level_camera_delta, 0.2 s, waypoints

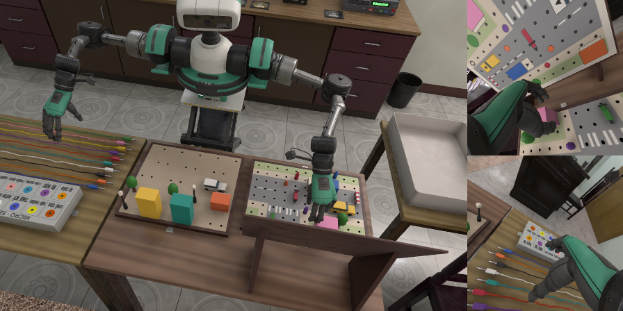R -545 766 816, -1 100 -1, -34 -1 -94, 96, tips 15 -12 123, 21 106 124, 4 106 125, -13 107 122, -28 104 102. L 298 841 552, 0 100 -1, -4 1 100, 49, tips 15 -15 124, 24 -79 125, 6 -78 125, -10 -40 64, -22 -40 58. Base. Camera 1790, 4 73 68, 100 -5 0

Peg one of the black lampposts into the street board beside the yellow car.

R500500500t500500500i500500500r500500500l500500500 L450489513501480500480t500490500i500508500m500508500r500500501l500500501 B500500500
